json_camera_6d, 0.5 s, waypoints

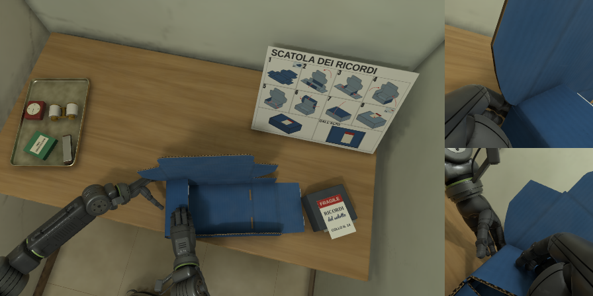R -124 225 876, -9 -17 98, -18 -97 -18, 71, tips 13 -2 105, 18 79 106, 4 84 105, -11 87 102, -23 76 91. L -172 136 939, 83 44 33, -30 86 -41, 81, tips 13 10 103, 18 -83 106, 4 -90 105, -11 -90 103, -24 -88 86. Base. Camera 1769, -1 -33 -94
{"right": {"position": [-0.124, 0.225, 0.876], "rotation": [-0.979, 0.196, -0.057, -0.183, -0.966, -0.184], "gripper": 0.071, "thumb": [0.013, -0.002, 0.105], "index": [0.018, 0.079, 0.106], "middle": [0.004, 0.084, 0.105], "ring": [-0.011, 0.087, 0.102], "little": [-0.023, 0.076, 0.091]}, "left": {"position": [-0.172, 0.136, 0.939], "rotation": [0.470, -0.245, -0.848, -0.295, 0.862, -0.412], "gripper": 0.081, "thumb": [0.013, 0.010, 0.103], "index": [0.018, -0.083, 0.106], "middle": [0.004, -0.090, 0.105], "ring": [-0.011, -0.090, 0.103], "little": [-0.024, -0.088, 0.086]}, "base": [0.000, 0.000, 0.000]}

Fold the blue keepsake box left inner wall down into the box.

{"right": {"position": [-0.114, 0.228, 0.891], "rotation": [-0.965, 0.242, -0.104, -0.240, -0.970, -0.034], "gripper": 0.051, "thumb": [0.013, 0.008, 0.105], "index": [0.018, 0.078, 0.106], "middle": [0.004, 0.081, 0.105], "ring": [-0.011, 0.085, 0.103], "little": [-0.023, 0.078, 0.090]}, "left": {"position": [-0.171, 0.137, 0.939], "rotation": [0.469, -0.254, -0.846, -0.278, 0.867, -0.414], "gripper": 0.081, "thumb": [0.013, 0.010, 0.103], "index": [0.018, -0.076, 0.107], "middle": [0.004, -0.090, 0.105], "ring": [-0.011, -0.090, 0.103], "little": [-0.024, -0.088, 0.086]}, "base": [0.000, 0.000, 0.001]}
